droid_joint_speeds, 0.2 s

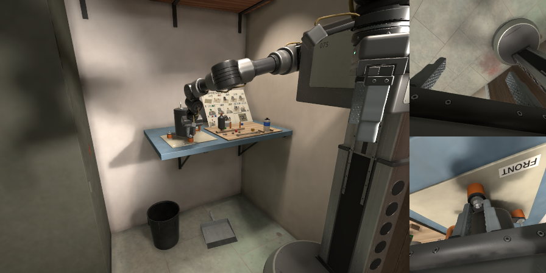R joints 80 -13 101 87 49 -3 -77, 530 -544 55, 4 -45 -89, 99 10 0, 22. L joints 135 44 -126 133 -67 22 -53, 401 300 283, 0 0 -100, -73 -69 0, 110. Torso joints 796. Base. Camera 716 525 356, -24 -93 -28, -97 25 -3

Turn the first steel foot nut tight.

[-0.15, 0.08, -0.15, 0.47, 0.29, -1.31, -2.08, 0.80, -0.01, -0.02, 0.01, -0.01, 0.00, 0.00, 0.01, 0.00, 0.000, 0.000, 0.000, 0.00]
